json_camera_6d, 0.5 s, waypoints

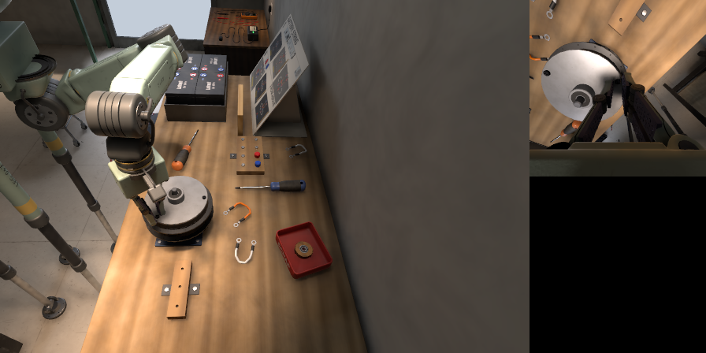R -238 73 617, -6 68 73, -76 44 -47, 14. Camera 636, 7 -68 -73
{"arm": {"position": [-0.238, 0.073, 0.617], "rotation": [0.641, 0.587, -0.494, -0.765, 0.436, -0.474], "gripper": 0.014}}

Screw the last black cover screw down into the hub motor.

{"arm": {"position": [-0.239, 0.078, 0.613], "rotation": [0.947, -0.185, 0.264, 0.315, 0.707, -0.634], "gripper": 0.014}}
